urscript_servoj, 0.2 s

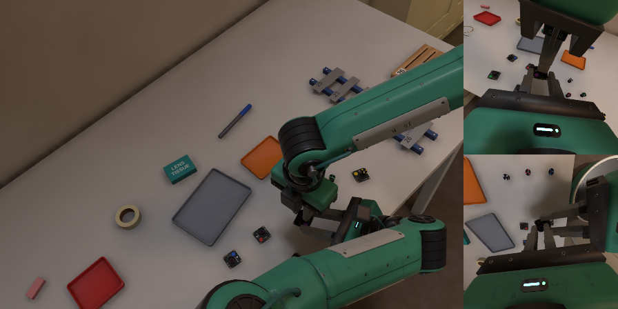R joints 115 16 -123 89 -62 67 141, 613 -47 137, -2 2 -100, -99 -16 1, 14. L joints 101 -4 -117 102 -133 102 132, 592 -51 115, 82 33 -46, 37 -93 0, 31. Torso joints 564. Camera 360 204 870, 51 -26 -82, -62 -77 -13
servoj([2.0124, 0.2788, -2.1410, 1.5562, -1.0797, 1.1628, 2.4571]) # right
rq_move(224) # right
servoj([1.7651, -0.0772, -2.0452, 1.7717, -2.3216, 1.7753, 2.3093]) # left
rq_move(184) # left
set_torso([0.564])

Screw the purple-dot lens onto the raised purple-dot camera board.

servoj([2.0140, 0.2771, -2.1405, 1.5602, -1.0812, 1.1603, 2.4613]) # right
rq_move(227) # right
servoj([1.7657, -0.0779, -2.0453, 1.7728, -2.3233, 1.7750, 2.3091]) # left
rq_move(207) # left
